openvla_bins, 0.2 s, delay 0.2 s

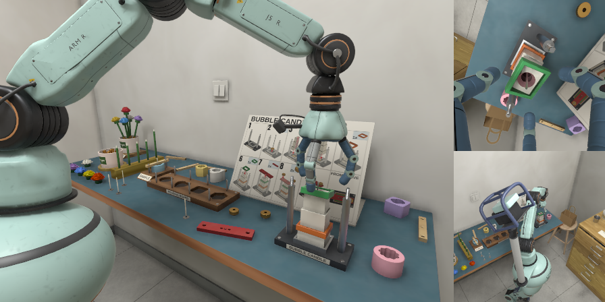R 202 59 544, 2 96 26, 61 -22 76, 84, tips 0 -50 146, 44 25 147, -43 25 147. Base. Camera 1174, -2 -97 -26

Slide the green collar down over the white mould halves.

128 128 128 128 128 128 99 128 133 128 127 127 128 130 127 128 128 128 128
